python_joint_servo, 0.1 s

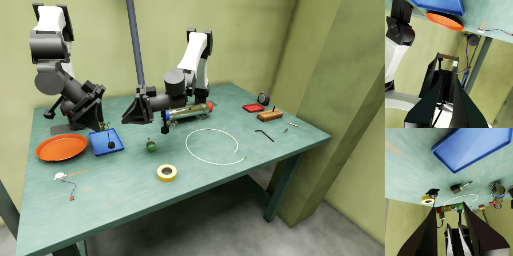R joints -6 -15 119 66 48 -70, 296 -242 839, 19 65 -74, -93 36 7, 49. L joints 43 30 92 -7 25 -16, 332 -163 861, -34 -92 -18, 94 -33 -11, 24. Camera 922 -287 1199, -72 46 -52, 49 87 9
right.servo_j([-0.105, -0.259, 2.084, 1.148, 0.844, -1.218])
right.gripper.move(0.049)
left.servo_j([0.759, 0.518, 1.610, -0.122, 0.440, -0.286])
left.gripper.move(0.024)

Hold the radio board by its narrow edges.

right.servo_j([-0.120, -0.269, 2.084, 1.165, 0.813, -1.280])
right.gripper.move(0.044)
left.servo_j([0.779, 0.536, 1.595, -0.135, 0.450, -0.267])
